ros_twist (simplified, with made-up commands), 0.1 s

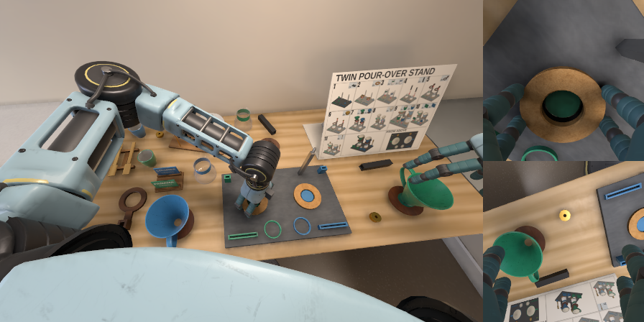R 364 -378 1021, 0 0 -100, 0 100 0, 112, tips 19 -66 131, 19 66 131, -19 66 131, -19 -66 131. L 309 12 821, -1 1 -100, 89 -46 -1, 74, tips 18 44 131, 19 -46 132, -19 -47 132, -19 46 132. Base. Head 12 57. Camera 121 12 1335, 53 11 -84, 20 -98 0

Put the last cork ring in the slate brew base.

right_twist: {linear: {x: 0.000, y: 0.000, z: 0.000}, angular: {x: 0.00, y: 0.00, z: 0.00}}
right_gripper: {position: 0.112}
right_thumb: {thumb_x: 0.000, thumb_y: 0.000, thumb_z: 0.000}
right_index: {index_x: 0.000, index_y: 0.000, index_z: 0.000}
right_middle: {middle_x: 0.000, middle_y: 0.000, middle_z: 0.000}
right_ring: {ring_x: 0.000, ring_y: 0.000, ring_z: 0.000}
left_twist: {linear: {x: 0.001, y: -0.001, z: -0.021}, angular: {x: -0.01, y: -0.02, z: 0.00}}
left_gripper: {position: 0.059}
left_thumb: {thumb_x: 0.000, thumb_y: 0.000, thumb_z: 0.000}
left_index: {index_x: 0.000, index_y: 0.000, index_z: 0.000}
left_middle: {middle_x: 0.000, middle_y: -0.005, middle_z: -0.009}
left_ring: {ring_x: 0.000, ring_y: 0.000, ring_z: 0.000}
cmd_vel: {linear: {x: 0.000, y: 0.000}, angular: {z: 0.00}}
head: {pan: 0.00, tilt: 0.00}
